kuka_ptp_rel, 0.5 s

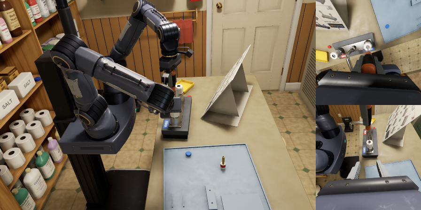R joints 22 10 1 98 23 83 63, 391 -250 284, -1 71 -71, 100 1 0, 48. L joints -20 39 40 81 -35 87 -140, 399 -61 297, 0 0 -100, -41 -91 0, 29. Torso joints 575. Base. Camera 488 -1055 867, -13 81 -57, 99 10 -10

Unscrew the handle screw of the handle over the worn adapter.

R: PTP_REL {A1 -0.02, A2 0.05, A3 0.01, A4 -0.07, A5 0.00, A6 0.01, A7 0.04}
L: PTP_REL {A1 0.41, A2 0.16, A3 0.07, A4 0.96, A5 -0.29, A6 -0.90, A7 -1.39}
L: GRIP(0.1)
